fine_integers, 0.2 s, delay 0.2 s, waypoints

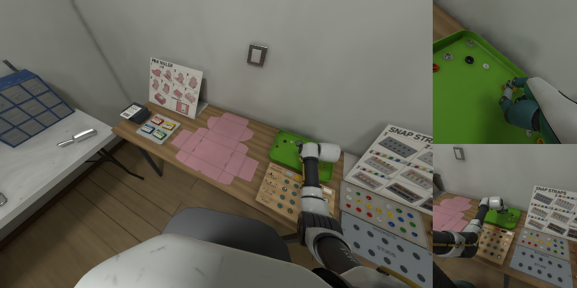R 573 -371 819, 0 0 -100, 96 -29 0, 0, tips 33 78 95, 29 111 121, 5 40 64, -10 38 59, -22 38 55. Base. Camera 69 11 1498, 58 12 -80, 20 -98 0
57267,-37051,81865,-25213,-18729,-88,0,3253,7798,9477,2868,11084,12135,549,4039,6413,-1023,3768,5880,-2229,3757,5497,0,0,0

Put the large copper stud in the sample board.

57133,-37045,82221,-25101,-18927,-85,0,3246,7805,9481,2969,10987,12134,550,4041,6404,-1028,3795,5942,-2175,3719,5499,4,-1,-5
